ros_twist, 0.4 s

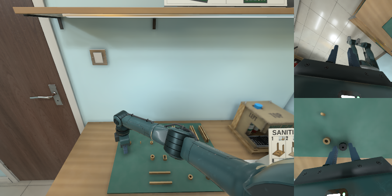R 591 -118 30, 0 1 -100, -99 14 1, 35. L 308 350 376, 0 0 -100, 0 -100 0, 31. Base. Head -24 30. Camera 112 -37 621, 79 -35 -50, -41 -91 0

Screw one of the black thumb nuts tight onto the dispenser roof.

right_twist: {linear: {x: -0.001, y: -0.001, z: -0.017}, angular: {x: -0.03, y: -0.01, z: 0.00}}
right_gripper: {position: 0.035}
left_twist: {linear: {x: 0.000, y: 0.000, z: 0.000}, angular: {x: 0.00, y: 0.00, z: 0.00}}
left_gripper: {position: 0.031}
cmd_vel: {linear: {x: 0.000, y: 0.000}, angular: {z: 0.000}}
head: {pan: 0.00, tilt: 0.00}
